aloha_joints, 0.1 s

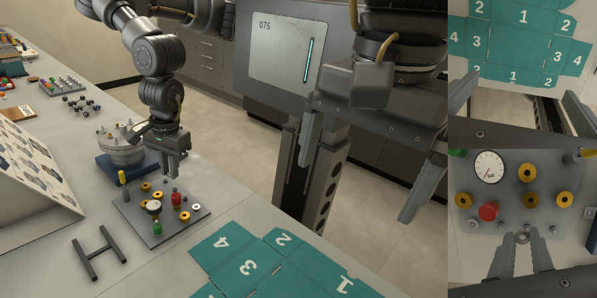R joints 104 9 -114 116 -64 4 -4, 424 -75 87, 0 1 -100, 33 -94 -1, 20. L joints -26 139 40 121 -67 37 157, 424 346 323, 0 0 -100, 0 -100 0, 110. Torso joints 753. Base. Camera 697 438 517, -56 -63 -53, -76 65 3
[-0.456, 2.429, 0.703, 2.105, -1.171, 0.652, 2.737, 1.00, 1.824, 0.156, -1.987, 2.032, -1.119, 0.063, -0.074, 0.18, 0.753, 0.000, 0.000, 0.000]

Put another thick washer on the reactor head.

[-0.457, 2.427, 0.702, 2.106, -1.171, 0.649, 2.737, 1.00, 1.896, 0.269, -2.010, 2.053, -1.122, 0.124, -0.154, 0.00, 0.753, 0.000, 0.000, 0.000]
